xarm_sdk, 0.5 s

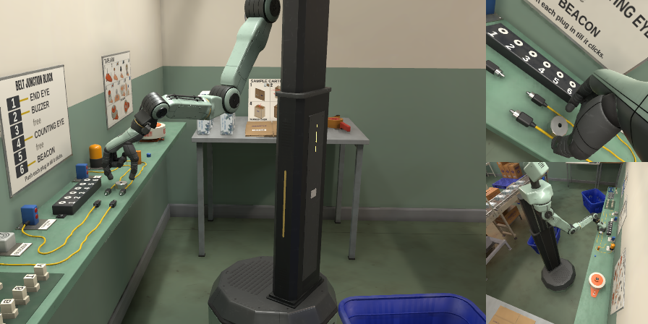R 206 658 44, 0 0 -100, 83 56 0, 32, tips 19 21 148, 19 92 150, 8 53 89, -13 49 79. Base. Camera -999 1673 533, 55 -79 -28, -82 -57 1
arm.set_servo_cartesian([206.4, 657.8, 44.4, -179.8, 0.2, 123.8])
arm.set_gripper_position(238)
arm.move_thumb(19.2, 20.7, 148.5)
arm.move_index(19.2, 91.6, 149.7)
arm.move_middle(7.9, 52.5, 89.2)
arm.move_ring(-13.4, 48.6, 79.3)
base.move(0.0, 0.0, 0.0)

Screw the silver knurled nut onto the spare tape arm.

arm.set_servo_cartesian([207.7, 658.1, 20.5, -179.9, 0.0, 123.7])
arm.set_gripper_position(183)
arm.move_thumb(19.2, 25.7, 148.5)
arm.move_index(19.2, 86.6, 149.7)
arm.move_middle(7.8, 52.5, 88.8)
arm.move_ring(-13.4, 48.6, 78.9)
